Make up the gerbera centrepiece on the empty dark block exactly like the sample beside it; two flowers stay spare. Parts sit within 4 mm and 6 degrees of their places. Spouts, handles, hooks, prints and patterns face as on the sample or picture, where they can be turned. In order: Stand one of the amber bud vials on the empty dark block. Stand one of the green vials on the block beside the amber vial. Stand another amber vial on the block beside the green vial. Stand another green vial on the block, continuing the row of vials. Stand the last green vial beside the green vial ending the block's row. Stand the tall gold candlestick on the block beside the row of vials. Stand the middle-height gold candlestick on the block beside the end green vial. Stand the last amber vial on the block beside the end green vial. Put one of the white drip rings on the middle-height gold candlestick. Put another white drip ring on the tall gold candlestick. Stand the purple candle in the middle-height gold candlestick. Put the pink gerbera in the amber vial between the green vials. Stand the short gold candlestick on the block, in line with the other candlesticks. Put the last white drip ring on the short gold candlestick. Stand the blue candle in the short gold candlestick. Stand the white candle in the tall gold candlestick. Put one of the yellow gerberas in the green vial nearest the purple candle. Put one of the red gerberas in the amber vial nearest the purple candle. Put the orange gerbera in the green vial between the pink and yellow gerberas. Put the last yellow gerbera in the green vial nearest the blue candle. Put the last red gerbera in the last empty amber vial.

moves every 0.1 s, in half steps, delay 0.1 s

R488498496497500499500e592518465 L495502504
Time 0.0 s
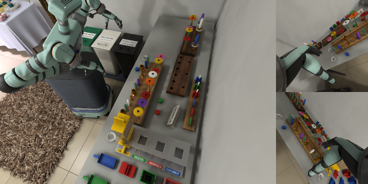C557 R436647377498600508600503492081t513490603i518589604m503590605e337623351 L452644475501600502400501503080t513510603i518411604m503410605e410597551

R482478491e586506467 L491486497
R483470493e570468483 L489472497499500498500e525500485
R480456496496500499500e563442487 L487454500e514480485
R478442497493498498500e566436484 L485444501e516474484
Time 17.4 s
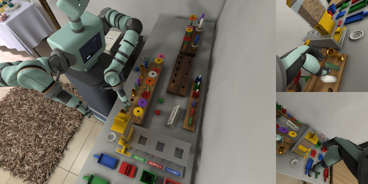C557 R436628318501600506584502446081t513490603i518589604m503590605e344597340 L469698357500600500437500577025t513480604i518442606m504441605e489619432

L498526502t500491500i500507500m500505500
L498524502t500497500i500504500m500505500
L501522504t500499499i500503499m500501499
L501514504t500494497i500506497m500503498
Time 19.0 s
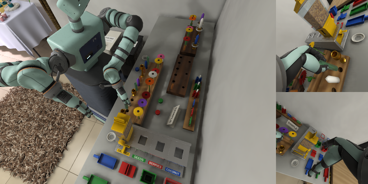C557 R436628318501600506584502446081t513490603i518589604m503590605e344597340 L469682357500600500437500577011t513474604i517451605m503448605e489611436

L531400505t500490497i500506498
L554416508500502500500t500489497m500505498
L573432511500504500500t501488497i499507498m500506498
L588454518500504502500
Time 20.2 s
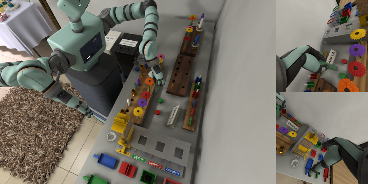C557 R436628318501600506584502446081t513490603i518589604m503590605e344597340 L522667375500600500444500583010t513473604i517452605m503448605e511612469

L578514568500504500500t500489496m501507497
L573518573500506500500
L565520577500506500500
L559524580500504500500
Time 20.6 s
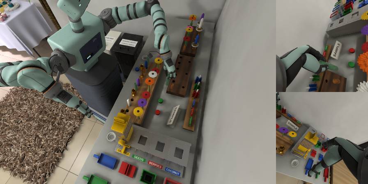C557 R436628318501600506584502446081t513490603i518589604m503590605e344597340 L540672392499600500448500585010t513474604i517452605m503448605e516618484

L556532582502504500500t499490497i500505498m501505498
L549542579502504500500t499492497i500504498e503524558
L540550575500504500500t499492498i500503499e502526550
L530556558t500491498i500504499e502528536
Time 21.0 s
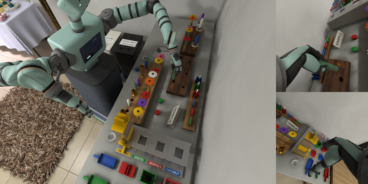C557 R436628318501600506584502446081t513490603i518589604m503590605e344597340 L549681407499600500450499587011t512474604i518452605m504448605e517624497

L519558540t501490497e502534524
L507548521e503526506
L502532510
L499514504
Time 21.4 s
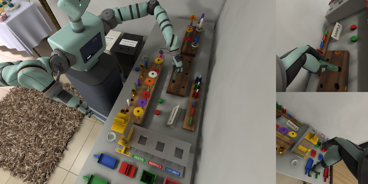C557 R436628318501600506584502446081t513490603i518589604m503590605e344597340 L552692413499600501450499587011t512474604i518452605m504448605e517629501

L498502502
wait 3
L498496500
hold
L498496500500502498500
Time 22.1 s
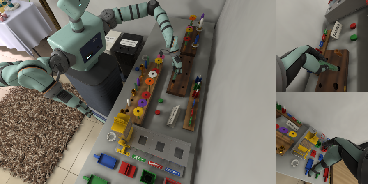C557 R436628318501600506584502446081t513490603i518589604m503590605e344597340 L552692413499600501450499587011t512474604i518452605m504448605e517629500

hold
L496498501500500500500
hold
hold
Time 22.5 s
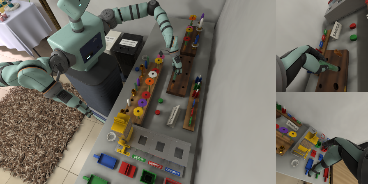C557 R436628318501600506584502446081t513490603i518589604m503590605e344597340 L552692413500600501451499587011t512474604i518452605m504448605e517629500

L496500501499500496500
L494506499497500494500
L492510499497500492500
L492512499499500492500
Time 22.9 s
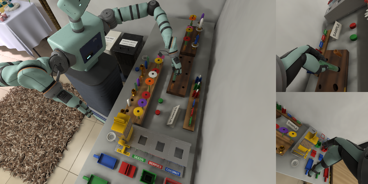C557 R436628318501600506584502446081t513490603i518589604m503590605e344597340 L551694412503600499451502587011t512474604i518452605m504448605e517630501

L494514501
L496518501
L498522502
L498520502
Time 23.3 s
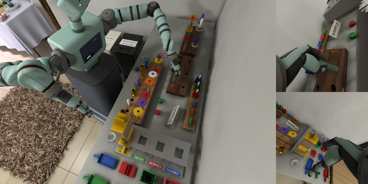C557 R436628318501600506584502446081t513490603i518589604m503590605e344597340 L551699412505600499451503587011t512474604i518452605m504448605e518632500

L498518502
L498516502
hold
hold
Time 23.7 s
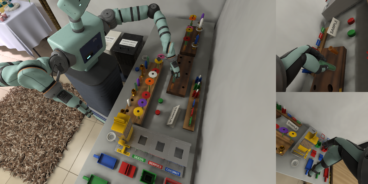C557 R436628318501600506584502446081t513490603i518589604m503590605e344597340 L551702412505600499451503587011t512474604i518452605m504448605e518634500

Lt501492498m500505498
Lt500497499i500501499m500502499
Lt500501500i500499500m500499500
Lt500501500i500498500
Lt500502500i500498500m500498500
L498494500t500502500i500497500m500497500
L496482501t500506500i500493500m500494500
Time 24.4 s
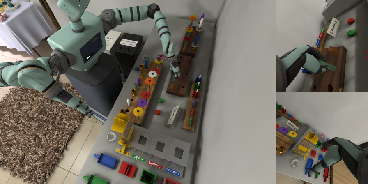C557 R436628318501600506584502446081t513490603i518589604m503590605e344597340 L551702412505600499451503587015t512476604i518450605m504446605e518634500

L496466503t500511500i500486500m500490500
L494446503t501510500i500486500m500490500
L488430504500498500500
L468420505500492500500
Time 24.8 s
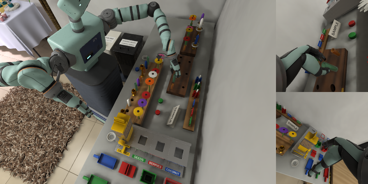C557 R436628318501600506584502446081t513490603i518589604m503590605e344597340 L550694412505600499451503587037t512486604i518436605m504435605e517629502

L447418509500486502500
L425430510500482502500
L409448513498478502500e489456508
L401468514499474504500
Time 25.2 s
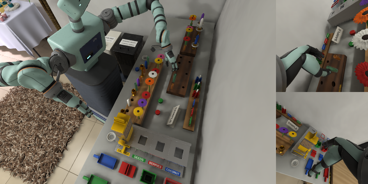C557 R436628318501600506584502446081t513490603i518589604m503590605e344597340 L537678414505600499441503581041t513488604i518434605m504434605e515618506

L397482513501474504500
L395494513501474504500
L395506513501474504500
L399522514501474504500
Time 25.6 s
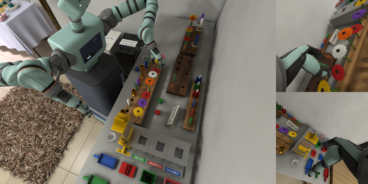C557 R436628318501600506584502446081t513490603i518589604m503590605e344597340 L515675416503600499426503567041t513488604i518434605m504434605e514613502

L403538514501476504500
L419558511501480504500
L438574508500484502500
L461578506500490502500
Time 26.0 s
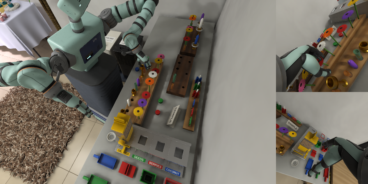C557 R436628318501600506584502446081t513490603i518589604m503590605e344597340 L494688419501600500415501553041t513488604i518434605m504434605e516616487

L478572503500494502500
L490556504
L497536505
L499516504
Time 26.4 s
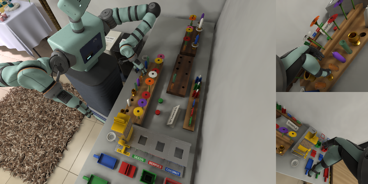C557 R436628318501600506584502446081t513490603i518589604m503590605e344597340 L491701419500600500414500551041t513488604i518434605m504434605e517625480

L498504502
hold
hold
L501510504t500497501i500503500m500503500e500504498
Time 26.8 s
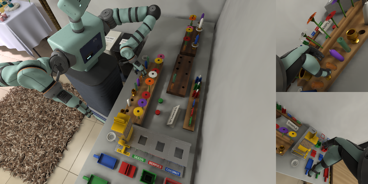C557 R436628318501600506584502446081t513490603i518589604m503590605e344597340 L491702419500600500414500551041t513488604i518434605m504434605e517626480

L501522504t500491501i500508500m500509500
L500526502t500488500i500512500m500512500
L498528502t500488500i500512500m500513500
L498526502t500498500i500502500m500501500
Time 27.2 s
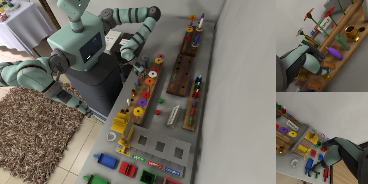C557 R436628318501600506584502446081t513490603i518589604m503590605e344597340 L492707419500600500414500551023t513479605i518443605m504443606e517630479

L498522502t500495499i499503499m500502499
L498512502t500500499i500501500m500501500
Lt500494498i500505499m500505499
Lt501490497i500508498m500505498
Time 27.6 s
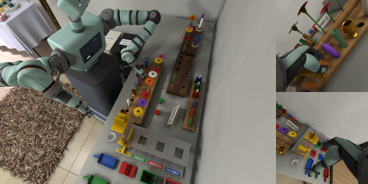C557 R436628318501600506584502446081t513490603i518589604m503590605e344597340 L491712419500600500414500551015t513475604i518446605m504447605e518633479

Lt501487496i499509497m500505498
Lt501488497
L500494502t501489497
L500482502
